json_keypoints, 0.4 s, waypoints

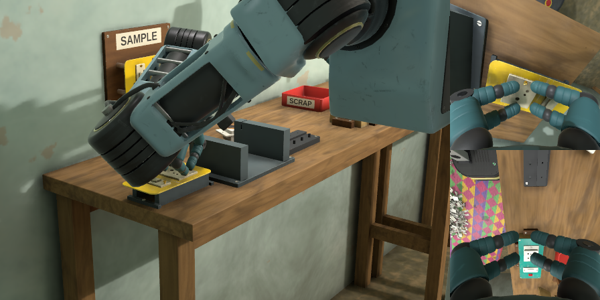R 397 -430 143, 0 0 -100, 100 0 0, 14, tips 19 -15 109, 19 15 109, -19 15 109, -19 -15 110. L 440 73 32, 10 3 -99, -34 94 0, 13, tips 19 15 109, 19 -15 109, -19 -14 109, -19 15 109. Base. Camera -311 898 434, 59 -75 -31, -79 -62 0
{"right": {"points": [397.2, -429.9, 263.0, 380.4, -430.2, 143.0, 414.2, -430.2, 143.0], "thumb": [18.6, -15.0, 109.3], "index": [18.6, 14.9, 109.3], "middle": [-18.6, 15.1, 109.2], "ring": [-18.6, -15.4, 109.5]}, "left": {"points": [427.1, 69.0, 151.2, 434.0, 88.8, 31.9, 445.4, 57.7, 32.0], "thumb": [18.6, 14.7, 109.3], "index": [18.6, -14.7, 108.8], "middle": [-18.6, -14.2, 109.1], "ring": [-18.6, 14.7, 109.3]}, "base": [0.0, 0.0, 0.000]}

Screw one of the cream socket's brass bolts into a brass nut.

{"right": {"points": [397.3, -430.0, 262.9, 380.6, -430.3, 142.9, 414.1, -430.2, 142.9], "thumb": [18.6, -15.0, 109.2], "index": [18.6, 15.0, 109.2], "middle": [-18.6, 15.6, 109.4], "ring": [-18.6, -15.4, 109.6]}, "left": {"points": [427.4, 69.2, 151.5, 436.5, 82.7, 32.2, 443.4, 63.9, 32.2], "thumb": [18.6, 6.4, 109.4], "index": [18.6, -6.9, 108.9], "middle": [-18.6, -6.5, 109.1], "ring": [-18.6, 6.9, 109.4]}}
